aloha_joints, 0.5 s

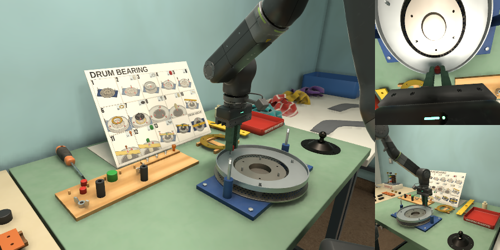R joints 42 40 89 0 52 -12, 379 -376 919, 0 0 -100, 50 87 0, 15. Torso joints 464. Base. Camera 320 348 1239, 24 -91 -34, -96 -27 2
[0.734, 0.696, 1.548, 0.000, 0.899, -0.214, 0.13, 0.464, 0.000, 0.000, 0.000]

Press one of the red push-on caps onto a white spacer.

[0.733, 0.706, 1.549, 0.000, 0.888, -0.213, 0.00, 0.464, 0.000, 0.000, 0.000]
